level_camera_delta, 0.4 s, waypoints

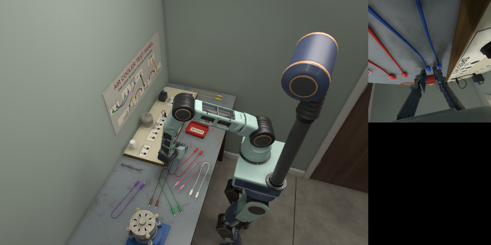R -28 1219 978, 30 62 73, -93 1 37, 22. Base. Camera 1245, -1 72 69, 100 2 0

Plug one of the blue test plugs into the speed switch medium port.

R500504500500500500478 B500500500
